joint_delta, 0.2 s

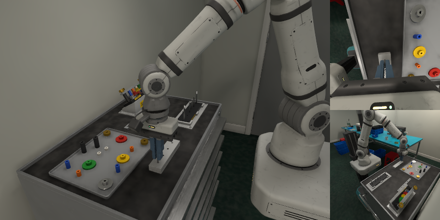R joints -35 19 114 0 48 -53, 439 265 50, 0 0 -100, 100 -3 0, 4. Torso joints 517. Base. Camera 207 726 457, 36 -81 -46, -92 -40 -2

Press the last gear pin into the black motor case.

R500500500500500500496 B500500500
